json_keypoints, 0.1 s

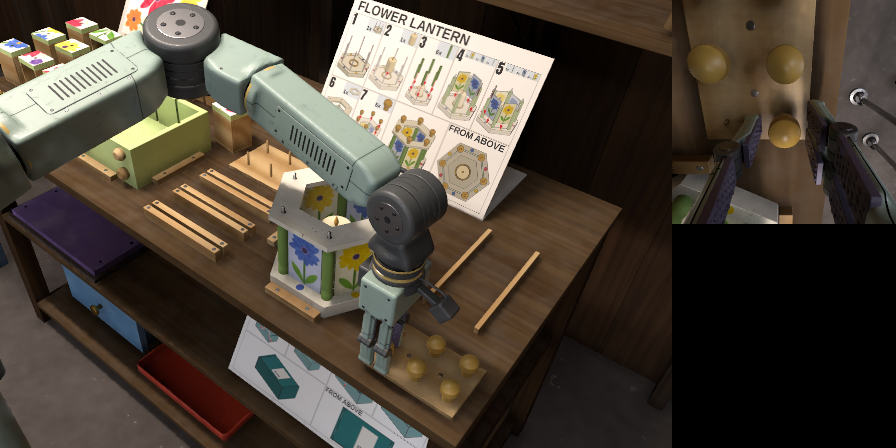R 408 -484 33, 0 0 -100, -92 40 0, 38. Camera -140 -526 701, 75 17 -64, 25 -97 4
{"arm": {"points": [408.3, -484.7, 153.0, 435.1, -495.9, 33.0, 381.5, -472.7, 33.1]}}

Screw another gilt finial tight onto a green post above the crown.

{"arm": {"points": [408.6, -484.1, 150.4, 435.2, -495.7, 30.3, 381.7, -472.4, 30.4]}}
